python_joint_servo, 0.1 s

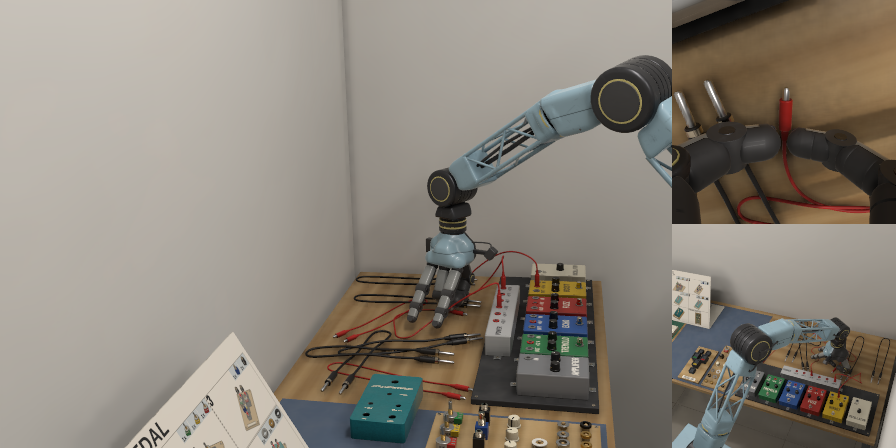R joints 10 37 -11 87 9 56 -102, 766 -219 17, 1 1 -100, 21 98 1, 4, tips 0 -15 158, 30 124 157, 0 13 160, -30 125 157. Torso joints 320. Base. Camera 241 1500 722, 41 -87 -27, -91 -41 -5
arm.servo_j([0.171, 0.645, -0.200, 1.525, 0.158, 0.984, -1.779])
arm.gripper.move(0.004)
arm.move_thumb(0.000, -0.015, 0.158)
arm.move_index(0.030, 0.124, 0.157)
arm.move_middle(0.000, 0.013, 0.160)
arm.move_ring(-0.030, 0.125, 0.157)
torso.move(0.320)
base.move(0.000, 0.000, 0.000)

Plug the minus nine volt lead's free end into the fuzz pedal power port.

arm.servo_j([0.173, 0.643, -0.198, 1.533, 0.161, 0.970, -1.782])
arm.gripper.move(0.005)
arm.move_index(0.030, 0.125, 0.157)
